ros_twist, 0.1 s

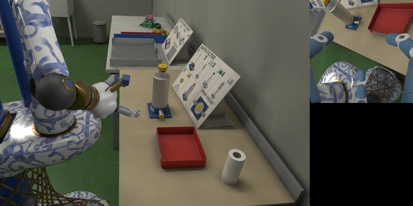R 307 -189 305, 55 63 -55, -7 -62 -78, 94, tips 0 -59 147, 46 27 147, -46 26 147. Base. Camera 271 -787 691, 18 82 -54, 98 -18 6

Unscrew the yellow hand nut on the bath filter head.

twist: {linear: {x: 0.239, y: 0.170, z: -0.065}, angular: {x: 0.07, y: 1.78, z: -0.06}}
gripper: {position: 0.075}
thumb: {thumb_x: 0.000, thumb_y: 0.029, thumb_z: 0.000}
index: {index_x: -0.032, index_y: -0.016, index_z: 0.000}
middle: {middle_x: 0.032, middle_y: -0.019, middle_z: 0.000}
cmd_vel: {linear: {x: 0.000, y: 0.000}, angular: {z: 0.00}}
